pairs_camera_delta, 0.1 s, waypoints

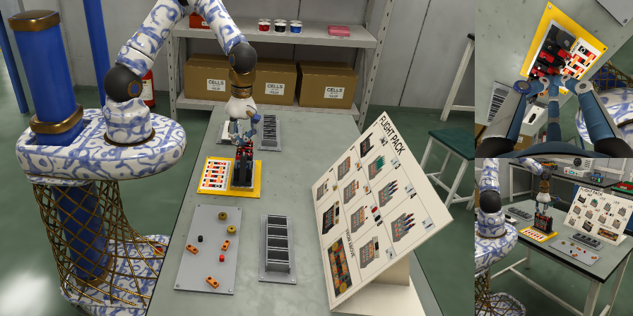R 6 -50 1086, -4 85 53, -100 -7 4, 0, tips 0 -8 147, 6 3 146, -7 3 146. Base. Camera 658, 4 -85 -53

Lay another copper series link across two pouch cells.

position x=+1 y=+7 z=+5 rotation rx=+0.1 ry=-0.1 rz=+0.1 grip=+37 thumb thumb_x=+0 thumb_y=+31 thumb_z=-21 index index_x=-36 index_y=-20 index_z=-32 middle middle_x=+35 middle_y=-19 middle_z=-32 | base forward=+0 left=+0 turn_left=+0.0
